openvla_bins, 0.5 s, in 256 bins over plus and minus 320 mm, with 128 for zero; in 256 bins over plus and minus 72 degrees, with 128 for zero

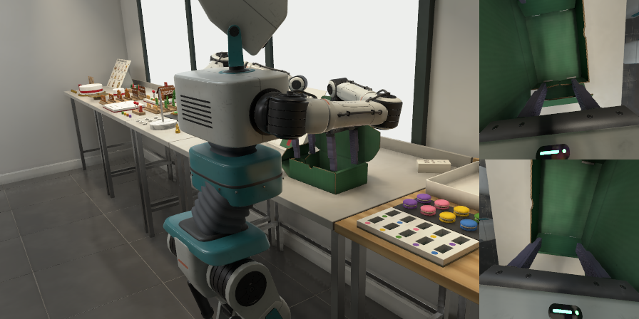R 357 14 1531, 12 97 23, 82 -22 52, 89. L 246 -26 1694, 13 97 21, -82 22 -52, 65. Base. Camera 582, -6 -95 -30

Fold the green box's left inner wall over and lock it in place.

134 133 121 128 128 128 178 128 128 128 128 128 128 128 128 128 128
